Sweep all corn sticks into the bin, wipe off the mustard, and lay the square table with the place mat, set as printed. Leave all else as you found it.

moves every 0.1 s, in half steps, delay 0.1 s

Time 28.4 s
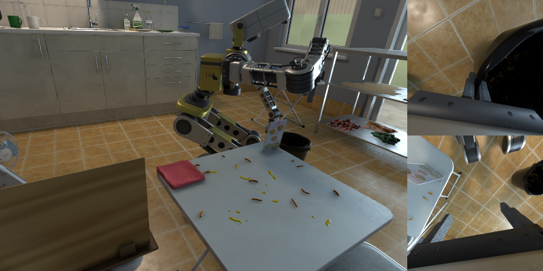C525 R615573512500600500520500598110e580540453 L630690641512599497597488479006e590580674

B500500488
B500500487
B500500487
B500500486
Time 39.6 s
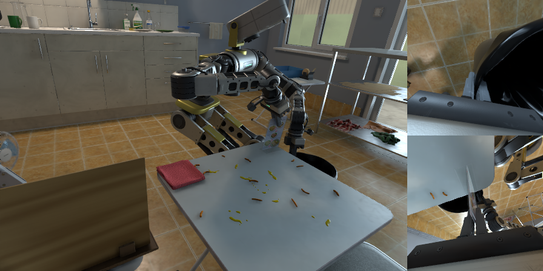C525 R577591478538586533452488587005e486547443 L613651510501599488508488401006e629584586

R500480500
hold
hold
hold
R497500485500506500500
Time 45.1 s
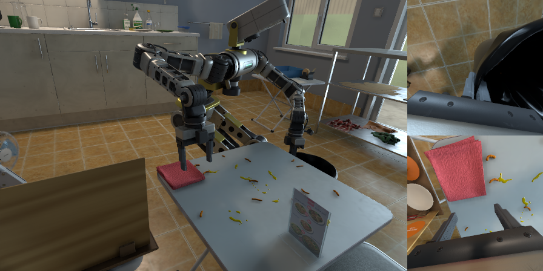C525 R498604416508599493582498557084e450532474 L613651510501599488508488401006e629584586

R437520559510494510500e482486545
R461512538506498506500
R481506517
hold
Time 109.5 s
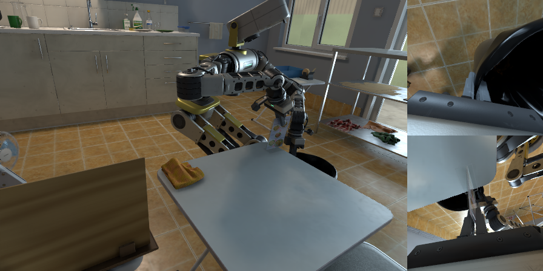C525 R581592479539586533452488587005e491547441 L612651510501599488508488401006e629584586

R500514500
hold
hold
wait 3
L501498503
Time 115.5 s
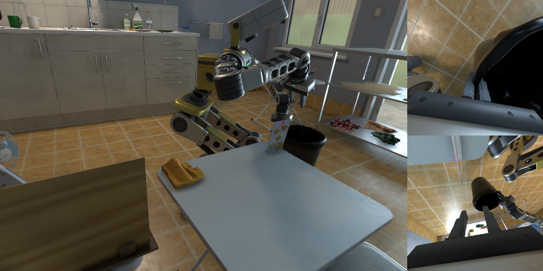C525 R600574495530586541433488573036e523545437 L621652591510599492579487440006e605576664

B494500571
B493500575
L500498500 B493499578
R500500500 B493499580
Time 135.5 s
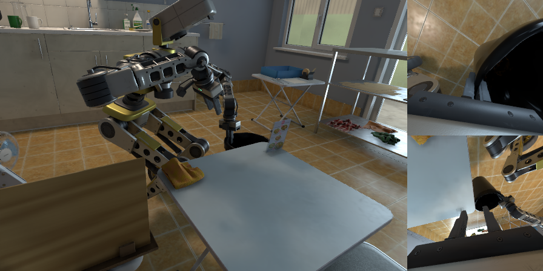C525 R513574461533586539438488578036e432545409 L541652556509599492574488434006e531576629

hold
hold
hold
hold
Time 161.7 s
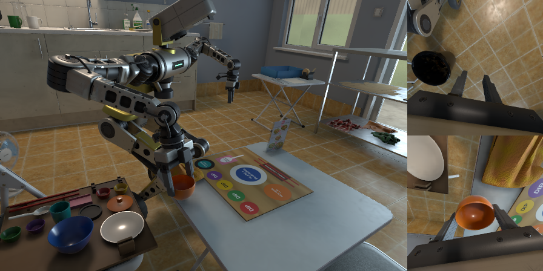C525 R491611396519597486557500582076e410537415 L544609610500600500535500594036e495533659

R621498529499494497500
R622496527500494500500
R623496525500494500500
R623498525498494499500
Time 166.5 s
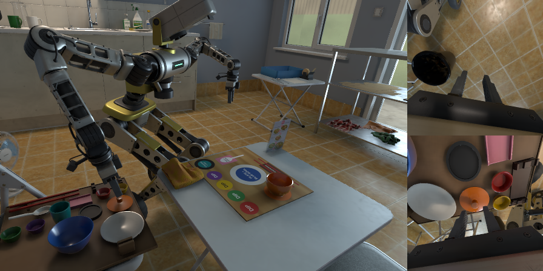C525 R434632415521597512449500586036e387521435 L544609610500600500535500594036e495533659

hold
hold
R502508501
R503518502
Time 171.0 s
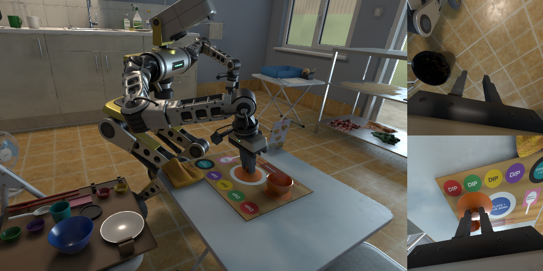C525 R537600406520597513449499586019e461563414 L544609610500600500535500594036e495534659

R598498513
R573504509
R540516502
R516530500
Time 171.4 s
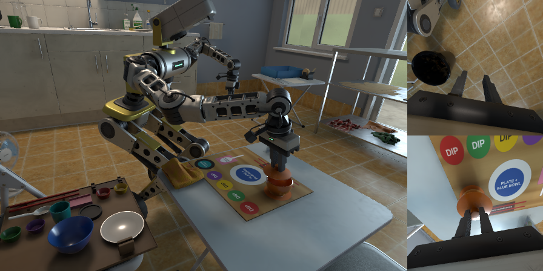C525 R561600409520597513449499586019e483559425 L544609610500600500535500594036e495534659

R503532499
R501524498498500499517
R499512497
hold
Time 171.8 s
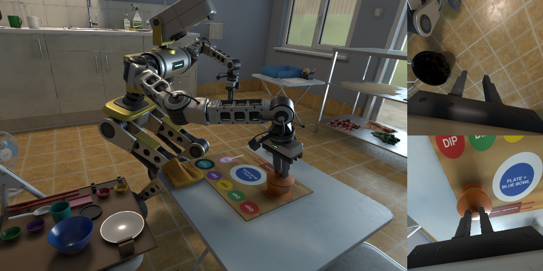C525 R563606410521597512448500586019e484561426 L544609610500600500535500594036e495534659

R500500500
hold
hold
R500486500
R497474501
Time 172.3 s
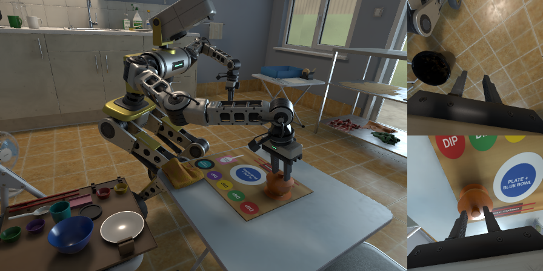C525 R563607409521597512448500586036e484561426 L544609610500600500535500594036e495534659

R484474500500502500500
R467484498497506501496
R437494497495510502500e428512457
R410500498492514502495e397516450
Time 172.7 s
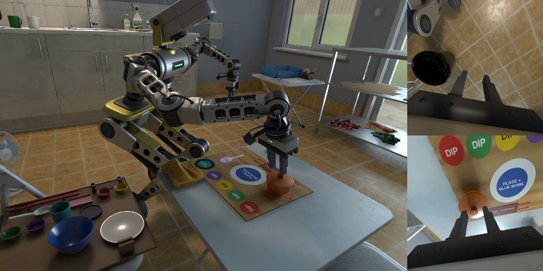C525 R560602409521597511450501587034e480561423 L544609610500600500535500594036e495534659

R392504497490516501500e383510451
R385506498489516503496
R380508497489516503500
R381506496489516503497
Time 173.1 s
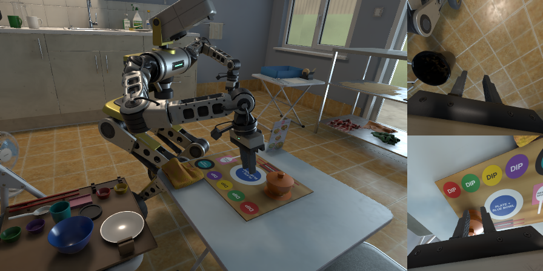C525 R535602408520598499462509592025e456563413 L544609610500600500535500594036e495534659

R383506497489516503500
R382506498490518506500
R380506497490518506500
R381506496491516504500
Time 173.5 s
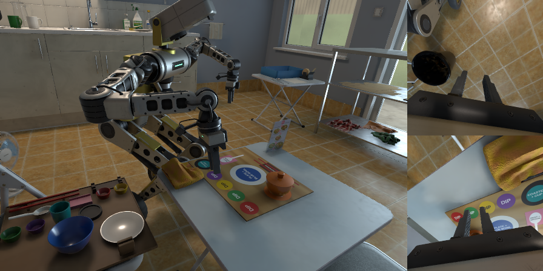C525 R509604408517598488473516595022e431556410 L544609610500600500535500594036e495534659

R381506496490516506500
R383506497490516506500
R389508498490514506500
R396512497491514504500e434428548
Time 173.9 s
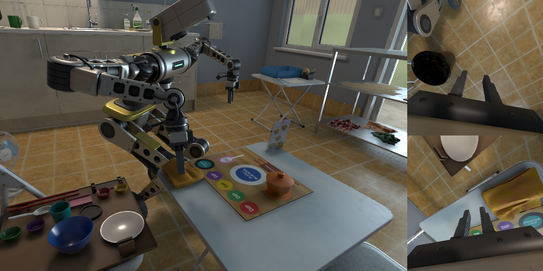C525 R484605407512597478484524596022e409537415 L544609610500600500535500594036e495534659

R410532498493512505500
R419554498493510505500
R421570497493510505500
R419576498493510505500
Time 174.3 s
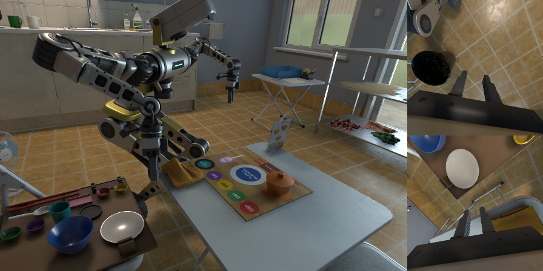C525 R464614406507596471492529595022e399525424 L544609610500600500535500594036e495534659

R420578499495510504500
R428570499495510504500
R446550498495506504500
R466532499496504503500
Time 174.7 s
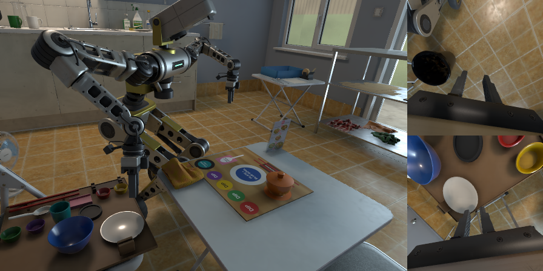C525 R448629406502594467498533594022e399523424 L544609610500600500535500594036e495534659

R484516500
hold
hold
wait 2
R500510496
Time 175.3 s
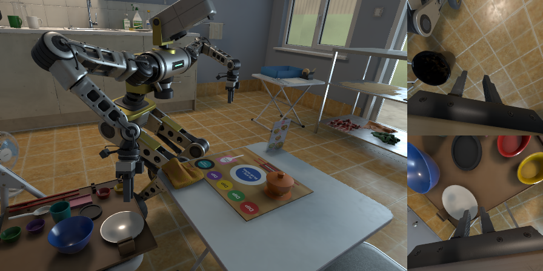C525 R445632406501594466499534594022e399525423 L544609610500600500535500594036e495534659

R499522490
R500540484
R499550481
R500544484
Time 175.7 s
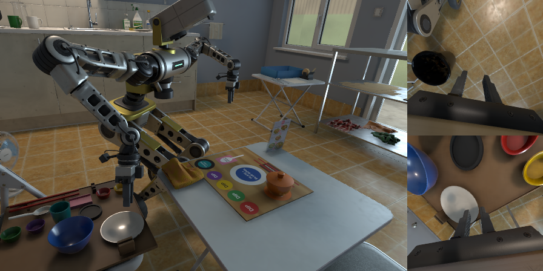C525 R445637404501594466499534594022e401528421 L544609610500600500535500594036e495534659

R500528488
R500514496
hold
hold
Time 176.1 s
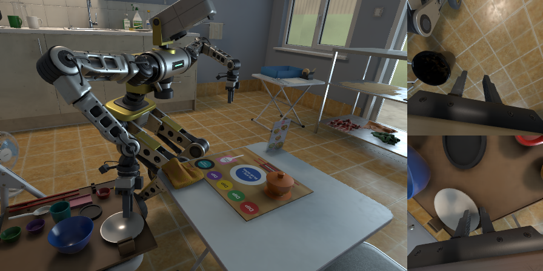C525 R445644401501594466499534594022e404533419 L544609610500600500535500594036e495534659

R500500500500500500478
hold
hold
hold
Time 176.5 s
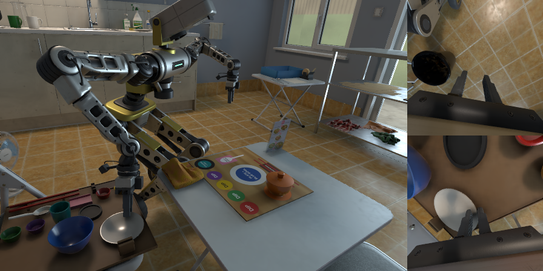C525 R445644401501594466499534594013e404532419 L544609610500600500535500594036e495534659

hold
R499502502497500501500
R499500502490500501500
R499496502481500501500
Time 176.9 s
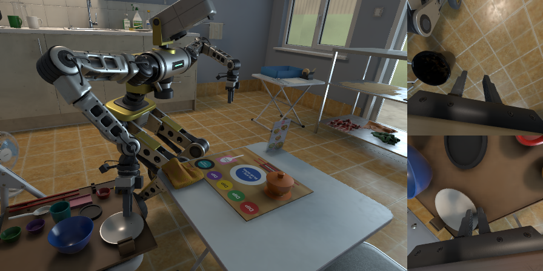C525 R445643401501593463499537593012e404533419 L544609610500600500535500594036e495534659

R501492503472500501500
R501488503468500500500
R502486501466500499500
R502484501464500498500
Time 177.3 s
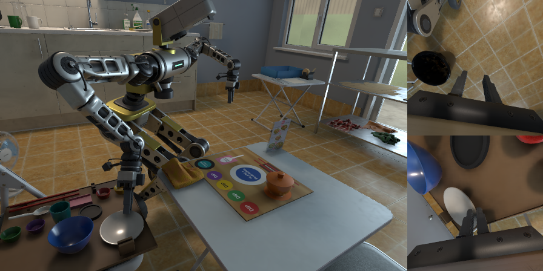C525 R445641401500583444499556583008e406537417 L544609610500600500535500594036e495534659

R501482503464500498500
R500482504466500499500
R499482502466500499500
R500484500473500499500
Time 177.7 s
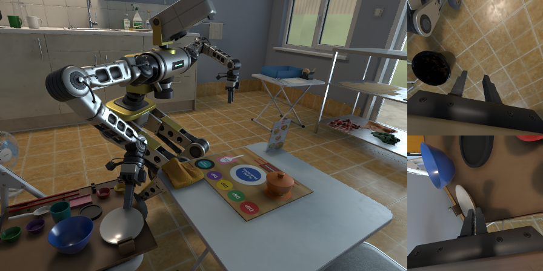C525 R445637401501565424499576565005e411545414 L544609610500600500535500594036e495534659

R502490501482500499500
R502494501
R500498500496500500500
hold
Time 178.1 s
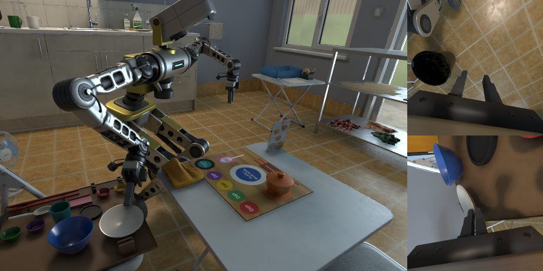C525 R445635401501554416499584554005e414550413 L544609610500600500535500594036e495534659

hold
R500484500
R505468498500498500500
R523450492500494500500
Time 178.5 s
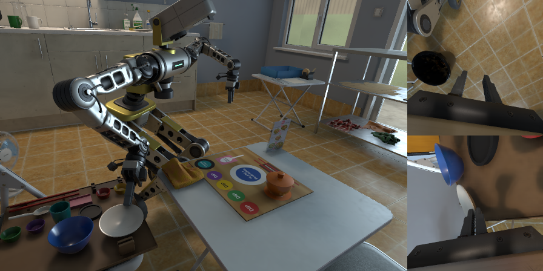C525 R445634401501553415500585553005e414549413 L544609610500600500535500594036e495534659

R541438484500490500500
R563426478500484500500
R578420475500480500500e466464520
R589424476500478500500
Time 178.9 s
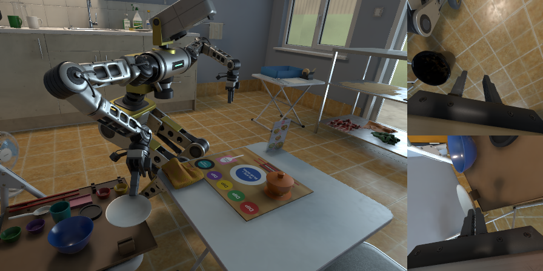C525 R454621398508554416495584554005e408540416 L544609610500600500535500594036e495534659

R595436482500474500500
R603454488500470500500
R609468497500468500500
R616478510500466500500
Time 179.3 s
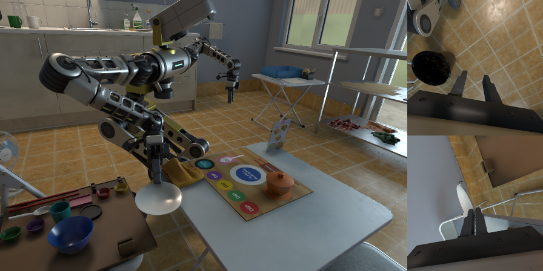C525 R471608395521555419487584553005e405538417 L544609610500600500535500594036e495534659

R618480522500462500500
R616480539500460500500
R611480555500462500500
R602480571500462500500
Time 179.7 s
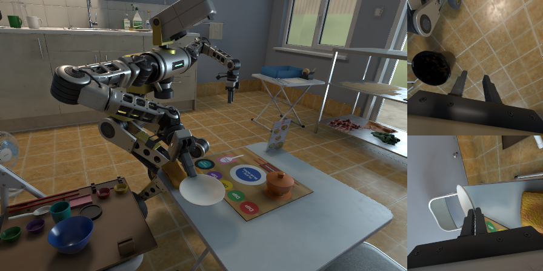C525 R499603399544556429471583547005e413545413 L544609610500600500535500594036e495534659

R591480583502462501500
R581482593502464501500
R571486599500466500500e564534492
R557500598500470500500e566532496
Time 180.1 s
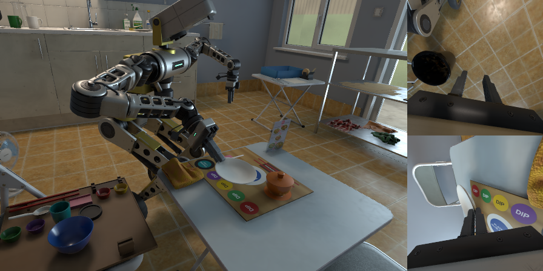C525 R518599414559557442459582539005e426553410 L544609610500600500535500594036e495534659

R546516590500476500500
R532542570502482501500
R520562550500486500500
R512570532
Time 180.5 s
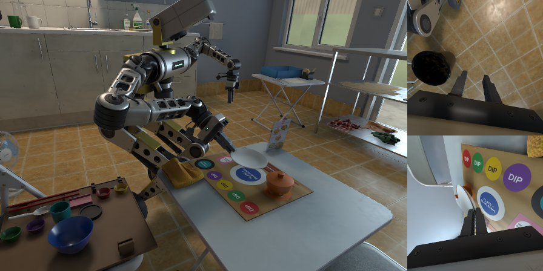C525 R529601434569557456452582530005e439561410 L544609610500600500535500594036e495534659

R506568517500496500500
R503550506
R499532502503500499516
R500514500
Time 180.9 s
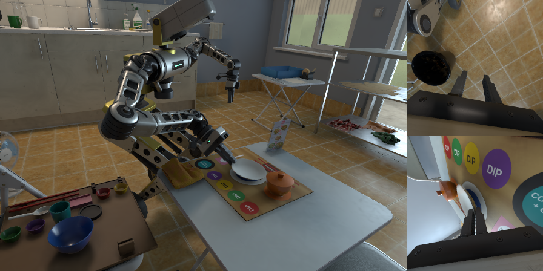C525 R532616440571557460450582527005e443569413 L544609610500600500535500594036e495534659

R498504499500500500500
hold
hold
hold
R488492505
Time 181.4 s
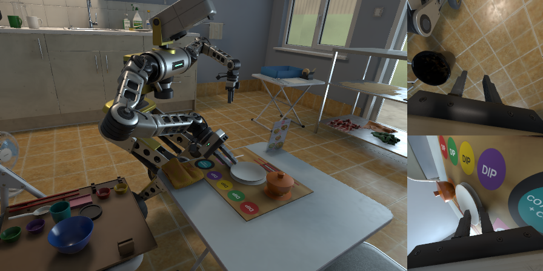C525 R532618440572557460450582528021e443569413 L544609610500600500535500594036e495534659

R479482509
R478466506501502503500
R476456494501504503507
R463452468502512508500
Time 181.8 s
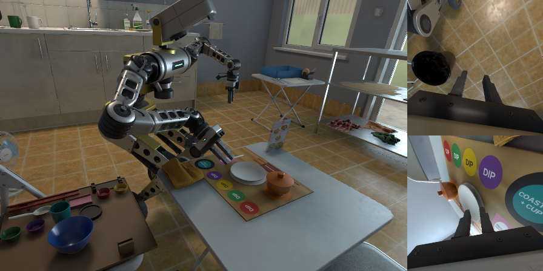C525 R528613441571558460449581529021e441567412 L544609610500600500535500594036e495534659

R447454443506520515511
R433454431508526518500
R423460425509530521507
R413476426511534522500
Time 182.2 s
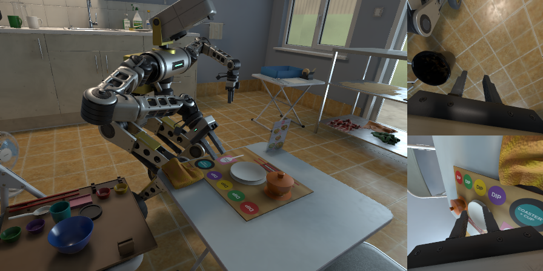C525 R515603429557567452446574541041e431557410 L544609610500600500535500594036e495534659

R404494430512536523509
R394506436516540525500
R388508442519542524508
R385508456520542522500e431460530
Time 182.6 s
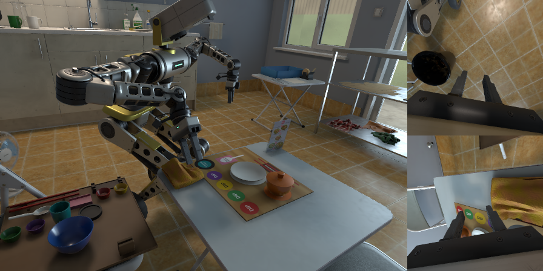C525 R493601414529580448449559563058e415545413 L544609610500600500535500594036e495534659

R387512469521542521500e439468532
R392530481523540517500e445470533
R393548491522538514500
R391558503522540514500
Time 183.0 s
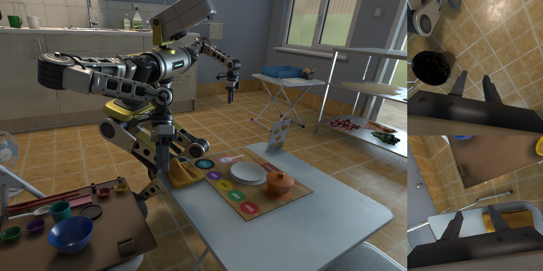C525 R469606408503590457465541584058e401537420 L544609610500600500535500594036e495534659

R390558512524540514500
R390558521525540512500e467474530
R391558531525538509500e472476530
R395556540524538506500e474478531
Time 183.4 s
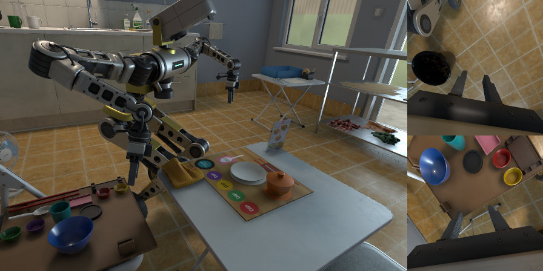C525 R448617410486595473486525596058e393530426 L544609610500600500535500594036e495533659

R397554546524538506500e477478529
R404548549522534505500e482480524
R414542548519530504500e487484520
R437532538515522502500e487490516
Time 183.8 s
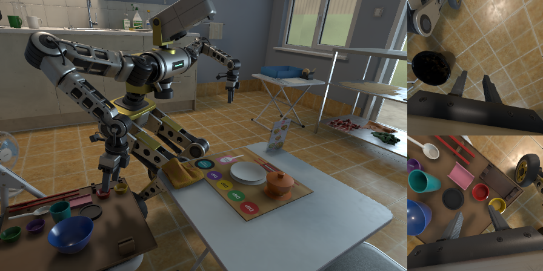C525 R424630421477597498515506599058e388525433 L544609610500600500535500594036e495534659

R461520524509514500500e496492507
R483508511504508500500e498496503
hold
hold
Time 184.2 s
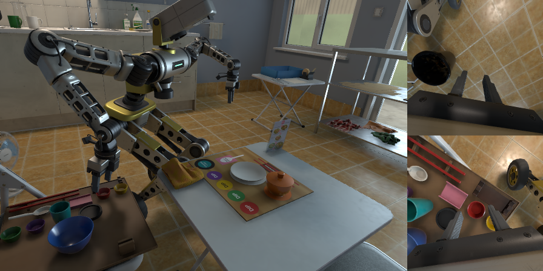C525 R416634426477597506525500597058e387524435 L544609610500600500535500594036e495534659

hold
hold
R502510501
R502520501
R503532499
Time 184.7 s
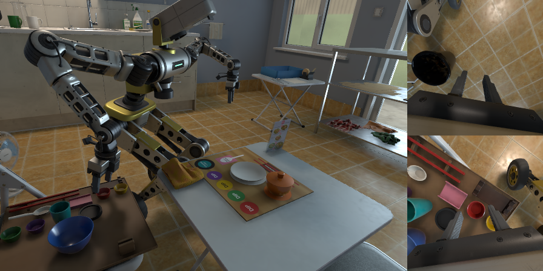C525 R416635426476597506525500597058e387524434 L544609610500600500535500594036e495534659

R503538499
R502534501
R500524500
R500512500
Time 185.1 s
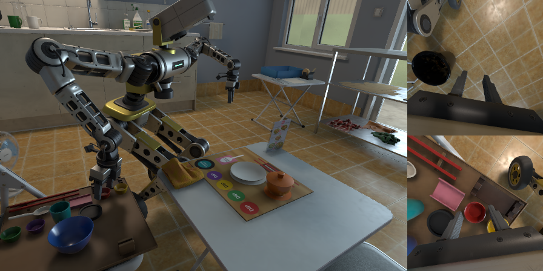C525 R417643426476597506525500597058e390529429 L544609610500600500535500594036e495534659

hold
hold
R500500500500500500460
R500500500500500500460
R500500500500500500460
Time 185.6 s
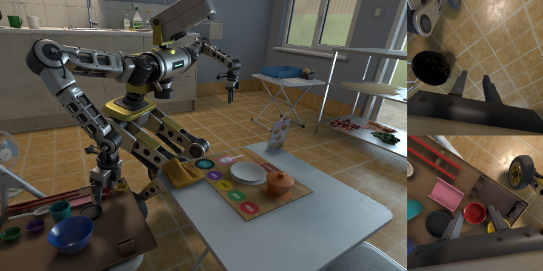C525 R417644426477597506525500597046e391530428 L544609610500600500535500594036e495534659

R500500500500498500490
R500498500500500500490
R500484500500500500490
R500470500
